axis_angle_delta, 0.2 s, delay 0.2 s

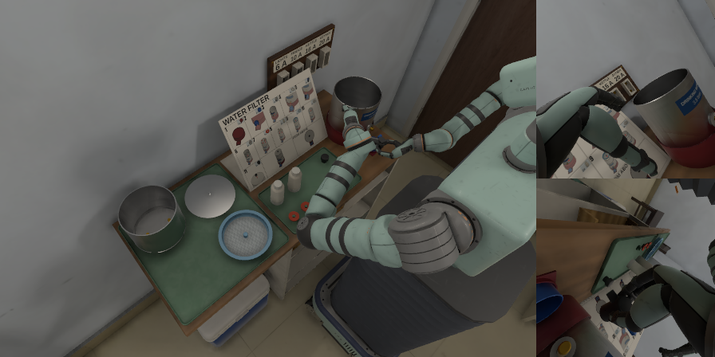R 346 -224 911, 94 0 -33, -9 97 -24, 19, tips 13 22 104, 17 54 105, 3 54 105. L 436 -112 1036, 31 -44 -84, -76 41 -50, 81, tips 13 11 103, 18 -90 104, 3 -90 106. Base. Camera 37 614 1870, 41 -37 -83, -66 -75 0

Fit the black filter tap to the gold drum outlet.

right position: 1.0 -4.8 -0.5; rotation: -0.01 -1.00 0.03 15.7; gripper: 0.4; thumb: 0.2 2.6 -1.0; index: -0.1 -1.8 -0.7; middle: 0.0 -0.9 -0.3
left position: -1.0 -7.4 -1.4; rotation: 0.63 -0.70 -0.33 11.3; thumb: -0.1 0.0 0.0; index: -0.1 -0.1 0.0; middle: 0.0 0.0 0.0
base: 0.0 0.0 0.0
